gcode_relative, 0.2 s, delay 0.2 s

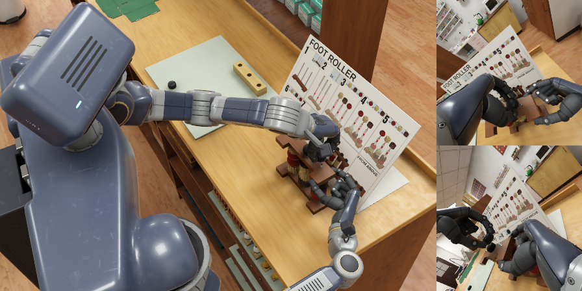R 511 1 996, -13 99 0, 99 13 0, 33, tips 15 13 124, 15 77 125, 6 45 63, -10 43 56, -22 42 51. L 518 35 1051, 0 0 -100, -98 -20 0, 22, tips 15 -26 124, 24 -63 125, 6 -63 125, -10 -42 56, -22 -42 51. Base. Camera 90 -535 1972, 18 60 -78, 91 -40 -10

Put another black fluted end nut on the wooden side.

T1 G91 G1 X0.0 Y0.0 Z0.0 A0.0 B0.0 C0.0 S17.9
T2 G91 G1 X1.0 Y-2.0 Z-4.4 A0.0 B0.0 C0.0 S7.4
T2 M100 (thumb) -1.0 0.1 -0.1
T2 M100 (ring) 0.2 -0.9 0.2
